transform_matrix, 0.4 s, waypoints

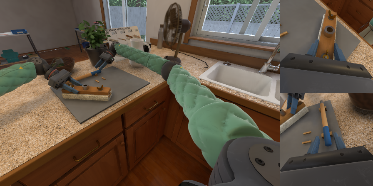R 989 -253 60, -19 83 -53, 98 22 -1, 46. L 765 -73 60, -51 -64 -58, -78 62 0, 48. Base. Camera 139 -51 408, 68 -46 -57, -55 -83 1
right matrix: -0.111 0.975 -0.191 0.989 0.519 0.221 0.826 -0.253 0.848 -0.007 -0.530 0.060; gripper: 0.046
left matrix: -0.358 -0.785 -0.506 0.765 -0.454 0.620 -0.640 -0.073 0.816 0.000 -0.578 0.060; gripper: 0.048
base: 0.000 0.000 0.000

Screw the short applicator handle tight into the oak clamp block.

right matrix: -0.125 0.973 -0.193 0.987 0.515 0.230 0.826 -0.243 0.848 0.004 -0.530 0.027
left matrix: -0.356 -0.785 -0.506 0.765 -0.453 0.619 -0.641 -0.073 0.817 0.001 -0.577 0.060; gripper: 0.038
